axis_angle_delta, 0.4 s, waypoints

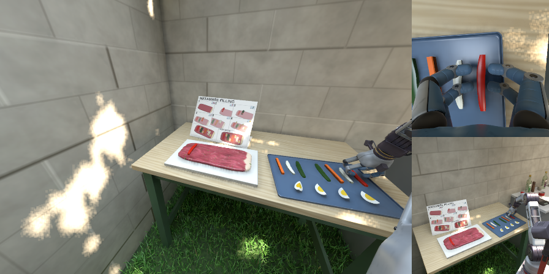R 799 -532 20, 37 -12 -92, -32 -95 0, 25, tips 18 -21 130, 18 20 131, -18 20 131, -18 -20 131. Base. Camera 333 186 460, 89 -4 -46, -4 -100 0

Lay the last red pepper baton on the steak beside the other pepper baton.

position: 0.0 0.0 -0.3; rotation: -0.44 -0.23 0.87 0.1; gripper: 2.2; thumb: 0.0 0.2 0.0; index: 0.0 -0.2 0.0; middle: 0.0 -0.2 0.0; ring: 0.0 0.2 0.0
base: 0.0 0.0 0.0
